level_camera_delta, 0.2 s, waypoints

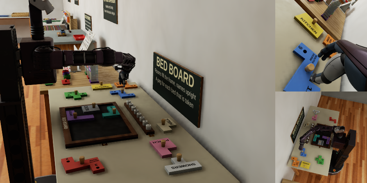R -95 565 1850, -1 100 0, -32 0 95, 44, tips 12 11 104, 20 67 105, 5 68 105, -8 34 55, -18 33 50. Base. Camera 641, 0 32 95, 100 0 0

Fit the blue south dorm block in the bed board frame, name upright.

R500500500500500500499t500500500i500500500m500500500r500500499l500500500
